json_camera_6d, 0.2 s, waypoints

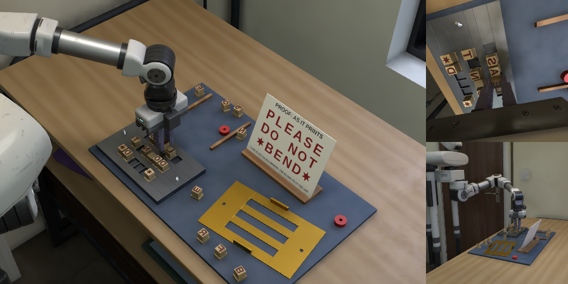R -111 1 1372, 0 70 71, 74 -48 47, 16. Base. Camera 1036, 0 -70 -72
{"arm": {"position": [-0.111, 0.001, 1.372], "rotation": [-0.672, -0.529, 0.518, 0.740, -0.478, 0.473], "gripper": 0.016}, "base": [0.000, 0.000, 0.000]}

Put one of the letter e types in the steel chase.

{"arm": {"position": [-0.111, 0.004, 1.376], "rotation": [-0.672, -0.528, 0.518, 0.740, -0.478, 0.473], "gripper": 0.000}, "base": [0.000, 0.000, 0.000]}
